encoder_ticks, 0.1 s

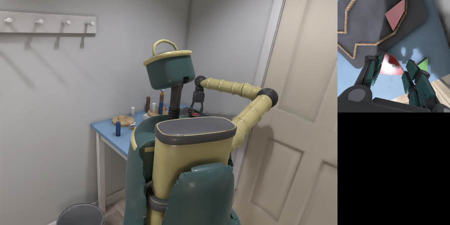R joints 134 64 46 98 107 85 53, 712 -496 61, 0 0 -100, -44 -90 0, 52. Torso joints 400. Base. Camera -700 356 736, 84 -37 -39, -37 -92 9
3578,2774,2568,3167,3271,3014,2648,52,400,0,0,2048

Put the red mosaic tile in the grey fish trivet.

3515,2707,2594,3053,3291,2992,2393,41,400,0,0,2048
